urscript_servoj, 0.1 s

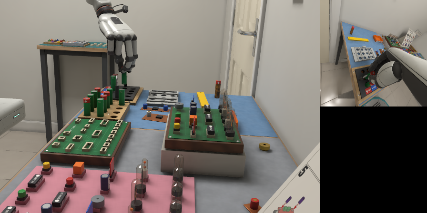R joints -43 11 105 -64 81 81, 535 253 95, 1 -1 -100, 71 -70 2, 8, tips 22 52 176, 34 81 177, 9 81 178, -15 61 80, -31 60 72. Torso joints 366. Base. Camera 769 -942 338, -8 95 -31, 100 9 4
servoj([-0.7444, 0.1851, 1.8312, -1.1238, 1.4128, 1.4206])
rq_move(239)
set_thumb([0.022, 0.052, 0.176])
set_index([0.034, 0.081, 0.177])
set_middle([0.009, 0.081, 0.178])
set_ring([-0.015, 0.061, 0.080])
set_little([-0.031, 0.060, 0.072])
set_torso([0.366])
set_base([0.000, 0.000, 0.0000])

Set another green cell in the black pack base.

servoj([-0.7462, 0.1985, 1.8514, -1.1256, 1.3822, 1.4589])
rq_move(255)
set_thumb([0.022, 0.062, 0.173])
set_index([0.033, 0.076, 0.176])
set_middle([0.009, 0.077, 0.175])
set_ring([-0.015, 0.062, 0.079])
set_little([-0.031, 0.059, 0.072])
set_base([0.000, 0.000, 0.0002])
